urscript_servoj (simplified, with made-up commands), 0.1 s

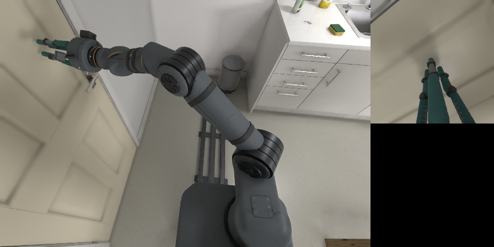R joints -2 -60 50 66 136 32 -77, 500 710 1258, 22 97 -5, 17 -9 -98, 29. Torso joints 811. Camera 9 179 1631, 54 6 -84, 11 -99 0
servoj([-0.0366, -1.0463, 0.8782, 1.1445, 2.3812, 0.5510, -1.3447])
rq_move(197)
set_torso([0.811])

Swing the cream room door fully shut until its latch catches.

servoj([0.1181, -1.1970, 0.8063, 1.2839, 2.4228, 0.6162, -1.4327])
rq_move(118)
